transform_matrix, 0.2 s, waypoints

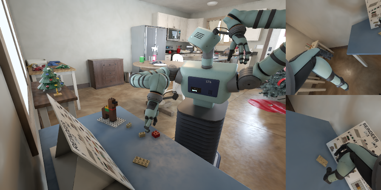R 660 -71 871, 0 0 -100, 99 12 0, 27, tips 13 12 91, 14 67 91, 5 37 62. L 330 152 1136, 0 0 -100, -82 -57 0, 81, tips 13 10 103, 18 -89 104, 3 -90 105. Base. Camera 1067 173 1194, -77 -54 -34, -58 81 0
right matrix: -0.122 0.993 0.004 0.660 0.993 0.122 0.000 -0.071 0.000 0.004 -1.000 0.871; gripper: 0.027; thumb: 0.013 0.012 0.091; index: 0.014 0.067 0.091; middle: 0.005 0.037 0.062
left matrix: 0.566 -0.825 -0.001 0.330 -0.825 -0.566 -0.001 0.152 0.001 0.001 -1.000 1.136; gripper: 0.081; thumb: 0.013 0.010 0.103; index: 0.018 -0.089 0.104; middle: 0.003 -0.090 0.105
base: 0.000 0.000 0.000

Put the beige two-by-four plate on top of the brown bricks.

right matrix: -0.122 0.992 0.005 0.660 0.993 0.122 -0.001 -0.071 -0.002 0.004 -1.000 0.871; gripper: 0.028
left matrix: 0.566 -0.825 -0.001 0.330 -0.825 -0.566 -0.002 0.152 0.001 0.002 -1.000 1.136
